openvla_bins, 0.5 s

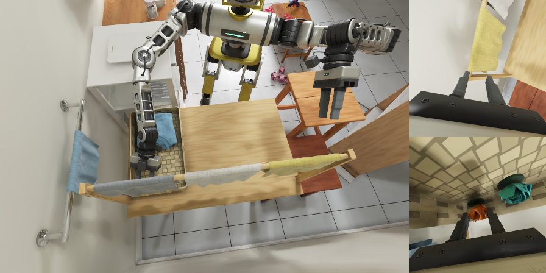R -246 193 818, -14 96 24, 98 16 -7, 40. L 347 -62 562, -4 98 20, -7 -21 98, 38. Base. Camera 885, 0 -39 -92

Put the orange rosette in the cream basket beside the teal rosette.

128 131 133 128 128 128 91 128 128 128 128 128 128 87 128 128 128
